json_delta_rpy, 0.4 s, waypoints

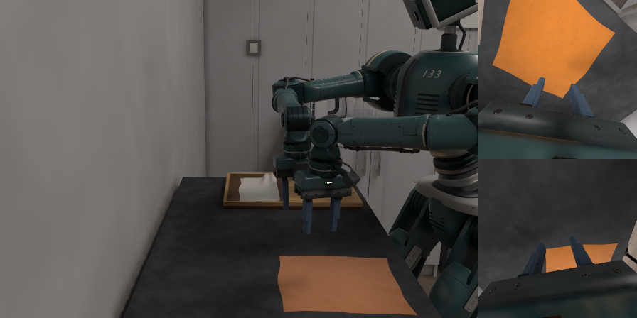R 455 23 108, -3 5 -100, -98 21 3, 48. L 484 193 117, 1 -5 -100, 100 -7 2, 48. Base. Camera 994 1136 543, -32 -91 -25, -94 33 0

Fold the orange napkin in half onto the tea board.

{"right": {"position": {"x": -43.0, "y": 98.8, "z": -69.9}, "rotation": {"roll": -4.7, "pitch": -2.1, "yaw": -7.2}}, "left": {"position": {"x": 9.5, "y": 107.7, "z": -49.1}, "rotation": {"roll": 5.9, "pitch": 2.4, "yaw": -15.3}}, "base": {"forward": 0.0, "left": 0.0, "turn_left": 0.1}}
